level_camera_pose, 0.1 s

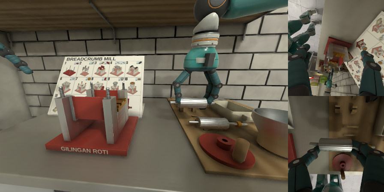R 160 82 301, 2 99 14, 100 -2 0, 78, tips 0 -49 146, 12 47 147, -12 45 147. L -331 -8 220, 41 91 9, -22 0 98, 126, tips 0 75 146, 12 -74 147, -12 -74 147. Base. Head -20 14. Camera 187, 0 24 97, 100 0 0
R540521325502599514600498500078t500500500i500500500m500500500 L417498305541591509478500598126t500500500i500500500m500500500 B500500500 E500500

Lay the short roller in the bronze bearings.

R529514320503599515600497500063t500536493i500471496m500472495 Li500499500m500501500
